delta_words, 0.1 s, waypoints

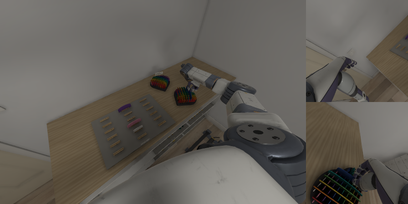R 307 589 620, -9 100 -1, 98 9 16, 0, tips 16 41 124, 22 53 122, 4 52 124, -10 41 67, -21 38 63. L -596 199 -29, 0 100 0, 44 0 -90, 96, tips 15 12 123, 21 -106 124, 4 -106 125, -13 -107 122, -28 -104 102. Base. Head -26 50. Camera 688, 0 77 64, 100 0 0

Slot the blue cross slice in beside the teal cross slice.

R down 7t500513495i499493497m500493496r499499500l500500500 B500500500 E504500
